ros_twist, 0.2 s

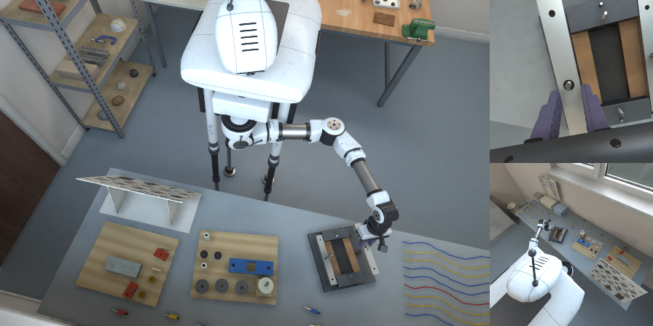R 497 574 131, 21 9 -97, 39 -92 0, 26. Base. Camera 888 141 1284, -48 -8 -87, -22 98 3

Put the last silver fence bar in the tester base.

twist: {linear: {x: 0.002, y: -0.001, z: -0.099}, angular: {x: 0.00, y: 0.01, z: 0.04}}
gripper: {position: 0.000}
cmd_vel: {linear: {x: 0.000, y: 0.000}, angular: {z: 0.00}}
